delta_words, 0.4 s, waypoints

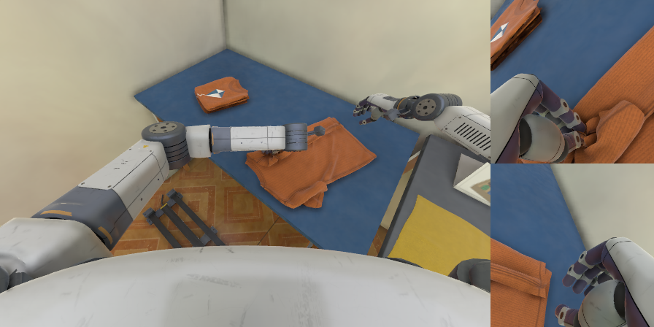R 445 461 509, -7 97 24, -27 -25 93, 21, tips 15 29 124, 21 65 125, 4 65 125, -13 65 122, -27 67 110. L 111 541 410, 0 100 1, 31 1 -95, 0, tips 13 -41 124, 21 -51 126, 4 -50 125, -13 -47 122, -28 -49 109. Base. Head 0 57. Camera 564, 0 84 54, 100 0 0

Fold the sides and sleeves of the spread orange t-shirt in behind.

R right 0 close 1t500500500i500500500m500501500r500500500l500500500 L right 4 up 27 near 9 tipaway 3 cw 3 tipleft 1t506467483i498519491m501508496r500500500l500500500 B500500500
